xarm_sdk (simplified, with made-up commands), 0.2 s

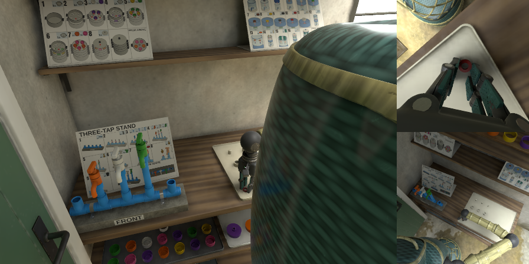R 533 -105 22, 0 0 -100, 84 54 0, 24. Base. Camera -123 317 722, 84 -26 -48, -31 -95 -4
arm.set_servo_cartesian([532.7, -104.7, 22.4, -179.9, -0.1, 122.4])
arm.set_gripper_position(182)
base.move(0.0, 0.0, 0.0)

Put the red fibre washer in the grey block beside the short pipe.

arm.set_servo_cartesian([534.9, -92.2, 42.1, -180.0, -0.1, 123.4])
arm.set_gripper_position(2)
